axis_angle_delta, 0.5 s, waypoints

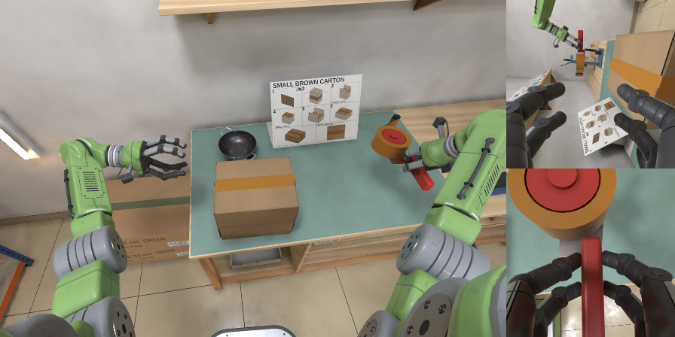R 544 -524 1019, 42 0 -91, -1 -100 -1, 15, tips 18 -14 145, 18 17 147, -18 16 146, -18 -15 144. L 566 160 1068, 0 -98 -18, -9 18 -98, 54, tips 18 35 146, 18 -35 146, -18 -35 146, -18 36 147. Base. Head -4 52. Camera 113 -13 1594, 61 -4 -79, -7 -100 0

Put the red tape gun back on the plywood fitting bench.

right position: -0.4 0.7 0.7; rotation: -0.32 -0.95 0.05 0.9; gripper: 0.0; thumb: 0.0 3.1 -1.8; index: 0.1 -4.9 -3.8; middle: 0.1 -4.5 -3.0; ring: 0.1 4.5 -3.4
left position: -0.4 0.8 0.1; rotation: -0.86 -0.49 0.12 0.4; gripper: 5.5; thumb: 0.0 0.0 0.0; index: 0.0 0.0 0.0; middle: 0.0 0.0 0.0; ring: 0.0 0.0 0.0
base: 1.1 -2.6 1.5
